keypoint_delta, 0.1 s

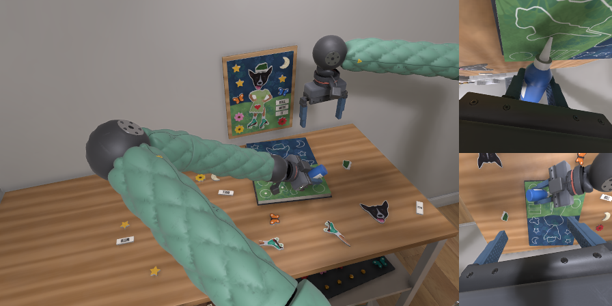R 244 561 840, 0 100 0, -96 0 -29, 110. L 241 773 812, 75 55 38, -25 -30 92, 37. Base. Camera 835, -4 63 78, 100 7 0

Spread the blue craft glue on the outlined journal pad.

R499500499500499501500500501 L501504500502501495499498504 B500500500
